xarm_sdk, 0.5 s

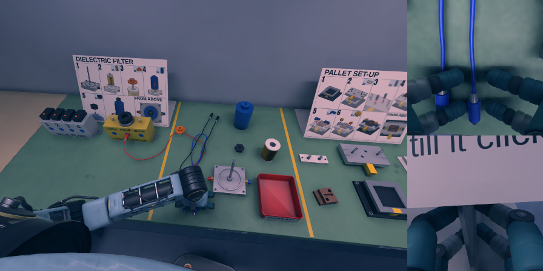R 103 -748 308, 7 -100 -2, -85 -5 -52, 0, tips 19 -9 130, 19 4 131, -19 7 130, -19 -5 131. L 320 106 -6, 7 2 -100, 23 -97 -1, 20, tips 19 18 109, 19 -18 109, -19 -17 107, -19 18 109. Base. Camera 122 17 664, 60 17 -78, 28 -96 0
right.set_servo_cartesian([103.1, -748.2, 307.9, -92.0, -58.6, -174.3])
right.set_gripper_position(0)
right.move_thumb(18.6, -8.6, 130.2)
right.move_index(18.6, 4.2, 130.7)
right.move_middle(-18.6, 7.0, 130.4)
right.move_ring(-18.6, -5.4, 130.9)
left.set_servo_cartesian([320.5, 105.9, -5.6, -179.7, -4.2, 13.3])
left.set_gripper_position(155)
left.move_thumb(18.6, 18.2, 108.9)
left.move_index(18.6, -18.3, 108.8)
left.move_middle(-18.6, -16.7, 107.1)
left.move_ring(-18.6, 18.4, 108.9)
base.move(0.0, 0.0, 0.0)

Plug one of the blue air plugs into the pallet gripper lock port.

right.set_servo_cartesian([103.3, -747.3, 309.3, -91.5, -58.2, -174.8])
right.move_thumb(19.5, 15.3, 116.3)
right.move_index(17.6, -19.1, 117.4)
right.move_middle(-18.6, -29.8, 99.7)
right.move_ring(-18.6, 20.7, 114.8)
left.set_servo_cartesian([320.5, 106.9, -8.0, -179.9, -4.4, 13.3])
left.set_gripper_position(41)
left.move_thumb(18.6, 9.6, 108.9)
left.move_index(18.6, -10.3, 108.8)
left.move_middle(-18.6, -11.3, 109.0)
left.move_ring(-18.6, 10.3, 108.9)
base.move(0.0, 0.1, 0.0)
